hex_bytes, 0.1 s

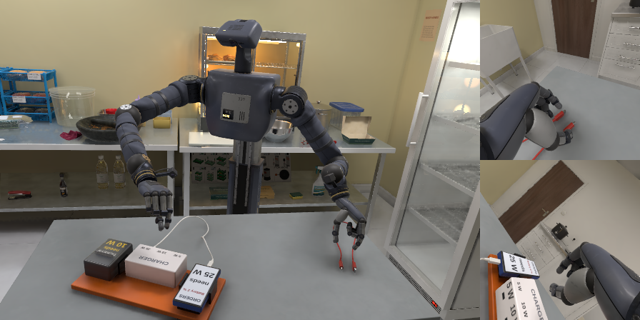R -175 499 788, 20 80 -57, 56 -57 -61, 10, tips 15 29 124, 15 65 125, 7 44 74, -10 40 66, -21 39 59. L 366 583 879, -26 87 -43, -85 0 52, 27, tips 15 -18 124, 15 -76 126, 6 -43 75, -10 -40 67, -21 -39 60. Base. Camera 666, 2 35 93, 100 -6 0

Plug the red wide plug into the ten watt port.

7E87E881984B7BB657E4B80080080080080080080080080080080080080080080079E7B981189984F703B9F800800800800800800800800800800800800800800800800800800
